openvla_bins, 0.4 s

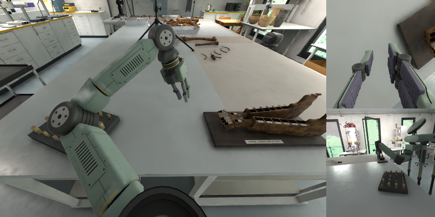R 88 -56 532, 38 67 63, 81 8 -58, 26. Base. Head -1 43. Camera 451, 0 -73 -68

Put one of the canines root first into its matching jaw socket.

51 123 137 150 165 187 56 128 128 128 128 128
